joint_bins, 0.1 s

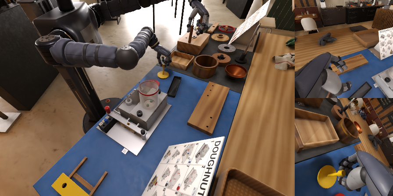R joints 87 5 -96 94 50 -89 82, 530 63 91, 1 -18 -98, 99 10 -1, 13, tips 15 31 124, 24 59 126, 6 59 124, -10 40 64, -21 39 57. L joints 99 22 -80 52 118 -66 10, 675 40 318, -29 -50 -82, -87 50 0, 35, tips 15 -22 124, 23 -72 125, 6 -72 125, -10 -40 66, -22 -39 60. Torso joints 621. Base. Camera 579 -702 625, -15 65 -75, 98 17 -5

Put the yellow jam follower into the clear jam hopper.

130 128 130 129 130 126 127 0 128 129 128 129 127 128 128 128 128 128 128 127 128 128 128 128 128 128 128 128 128 128 92 128 128 128 128 128 128 128 128 128 128 128 128 128 128 128 128 128 128 128
